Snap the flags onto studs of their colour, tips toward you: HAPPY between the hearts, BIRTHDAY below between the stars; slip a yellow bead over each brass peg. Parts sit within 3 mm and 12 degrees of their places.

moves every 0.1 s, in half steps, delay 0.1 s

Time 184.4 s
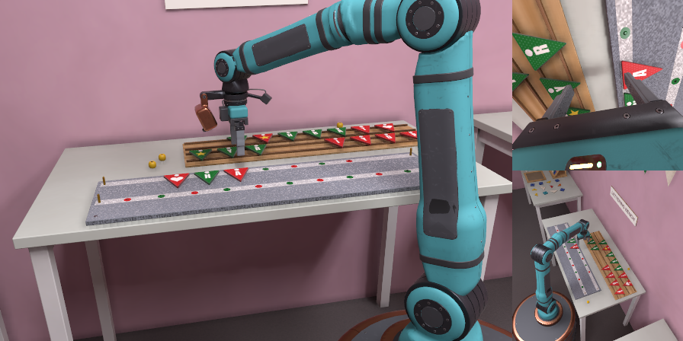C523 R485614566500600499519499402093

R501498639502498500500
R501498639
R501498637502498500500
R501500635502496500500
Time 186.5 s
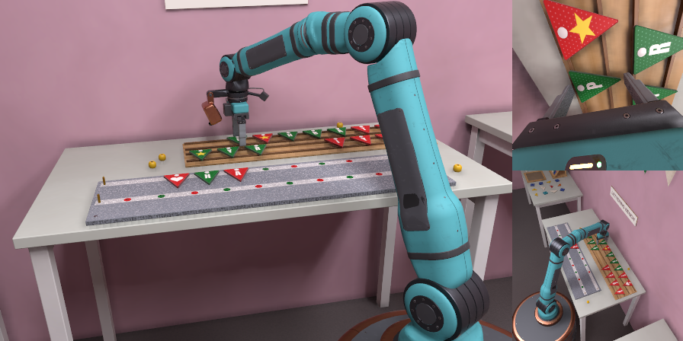C523 R485623607500600500522500403082

R502498500500500500490
R502494498500500500490
R502478498500500500490
R504458491
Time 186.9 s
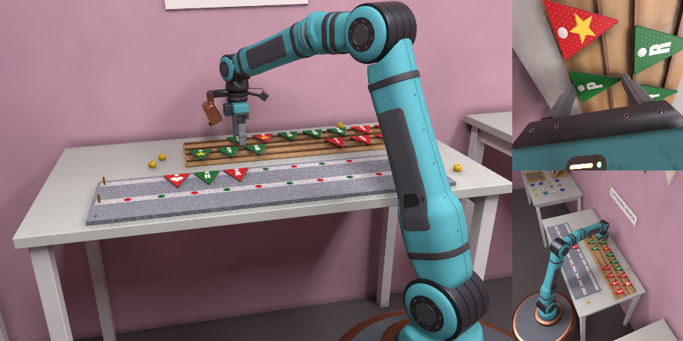C523 R485623608500600500522500403082

R513446462
R523444425
R534460395500502500500
R541474376
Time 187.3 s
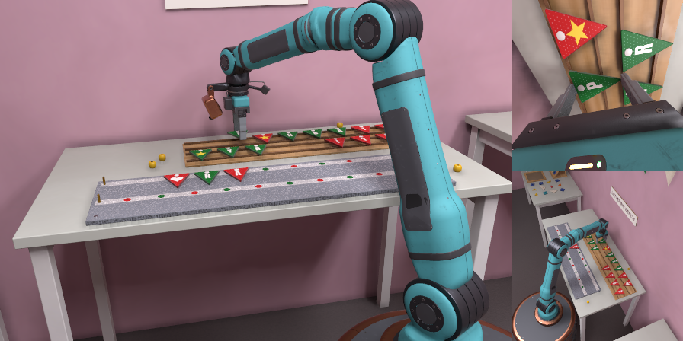C523 R486617603500600500522500403082

R544490368500504500500
R544496364
R544496364
R543496364500502500500
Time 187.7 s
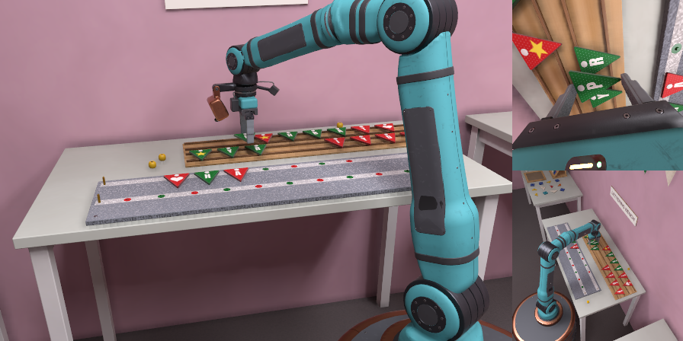C523 R494614579500600501520501402082

R543498364
R544500364498504500500
R544502366
R542508372
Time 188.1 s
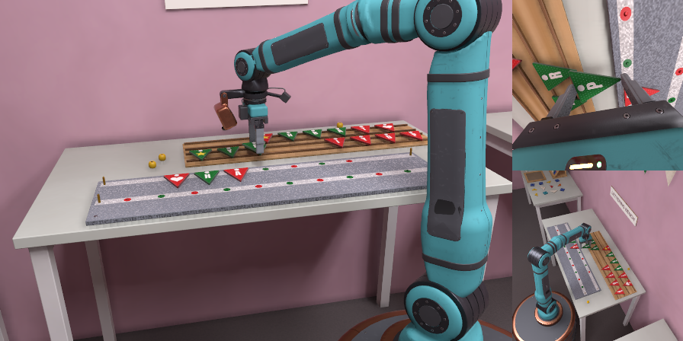C523 R500614560500600501520501402082

R534518397500502500500
R524526427
R514524460500502502500
R508514481498502502500
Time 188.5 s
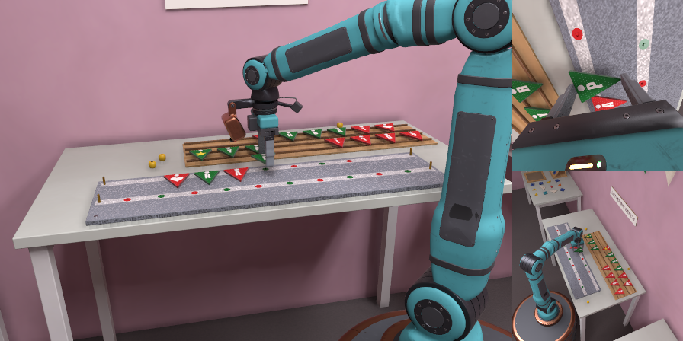C523 R506617541500600501518501402082

hold
hold
hold
R500508498
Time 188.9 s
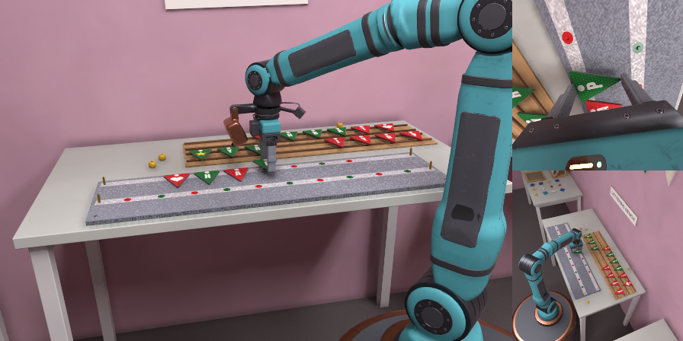C523 R506619540500600500517500402082

R500520498
R500526500
R502526500
R502526500498500500500
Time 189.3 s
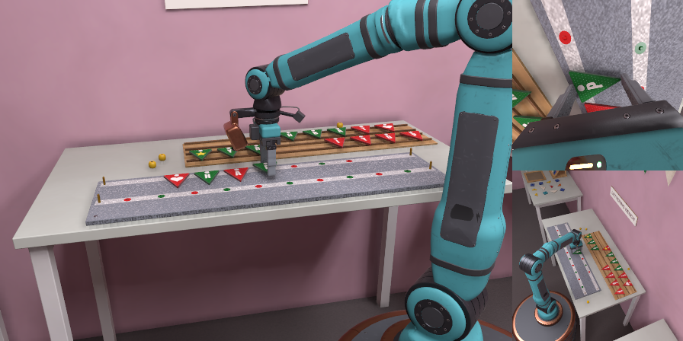C523 R506622540500600500517500402082

R502526498
R502520498496500499500
R502518498496500499500
R502506498498500500500
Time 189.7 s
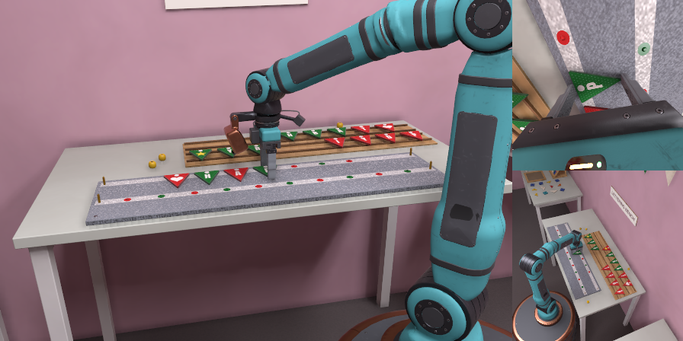C523 R506624540500600499517499402082

R502496498502500500500
R502492498
hold
hold
R502496498500500500500
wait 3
R502498498500500500511
hold
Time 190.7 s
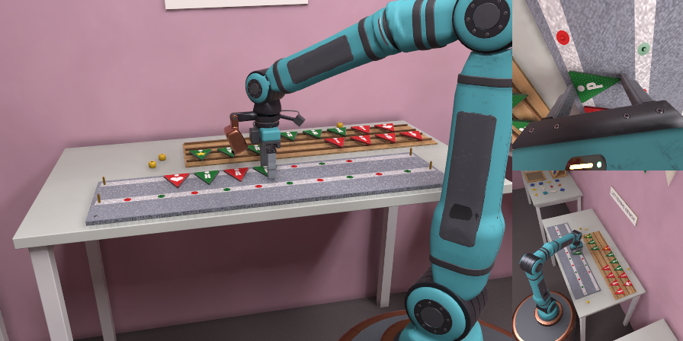C523 R506624540500600499517499402082

hold
hold
R502496500
R504478501502500500500
R508456503
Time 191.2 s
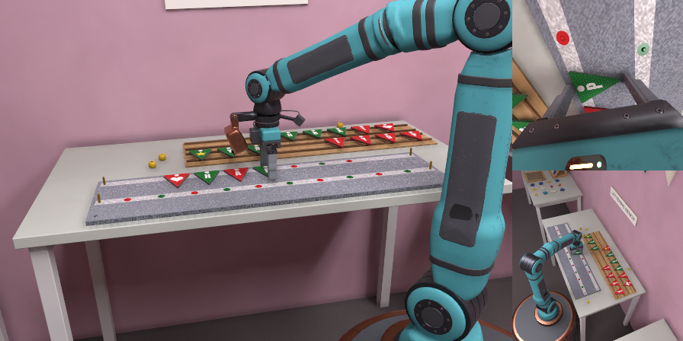C523 R506624540500600499518499402093

R534444516
R565444534
R598460552
R619474564
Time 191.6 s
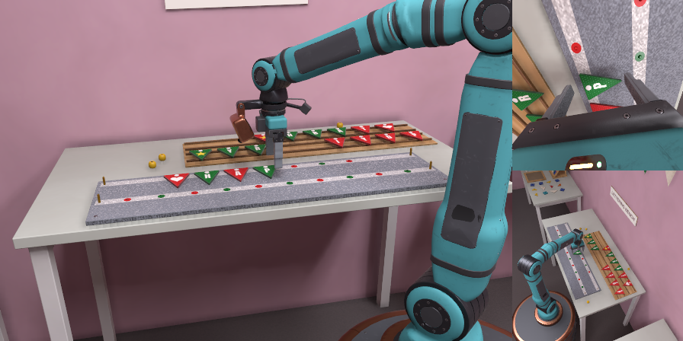C523 R512616543500600500518500402093

R628488567
R632496570500498498500
R634498570
R634500571
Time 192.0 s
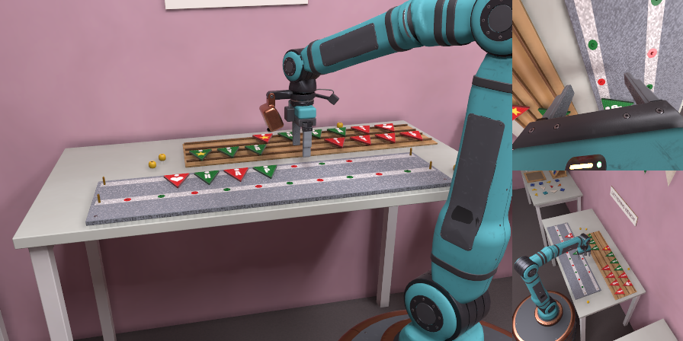C523 R532614554499600499518500402093

R635498572
R636498570
R633498572502498498500
R633500572
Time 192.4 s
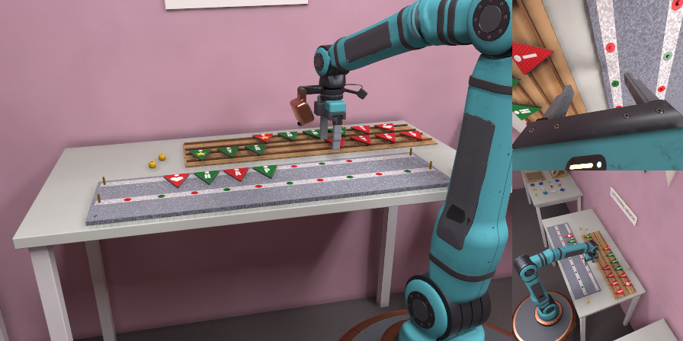C523 R557613568499600499519500402093

R633500572
R635500571
R635498571
R633498571500498498500
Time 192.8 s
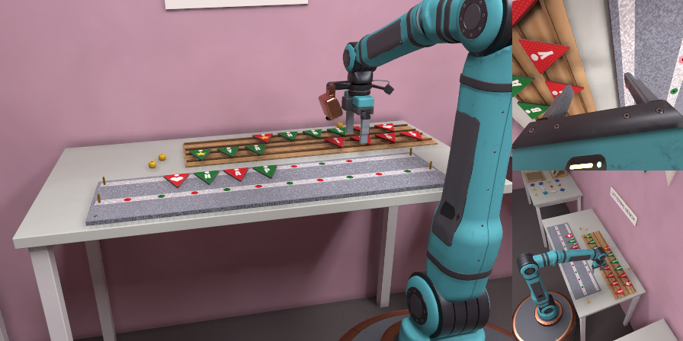C523 R575613578499600500519500402093

R633500571
R633500571
R635500570
R635498570
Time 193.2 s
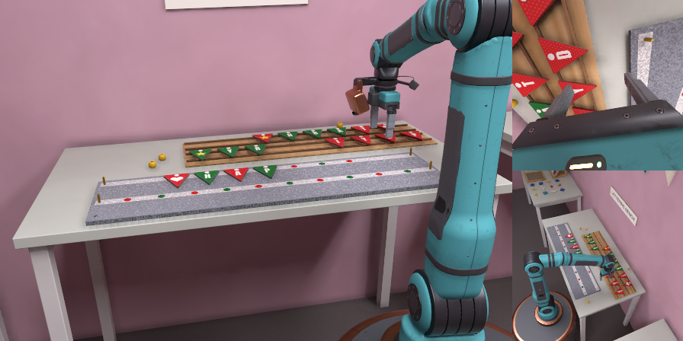C523 R597613590499600500520500402093

R633500570
R629502569500498498500
R612508560
R588512547
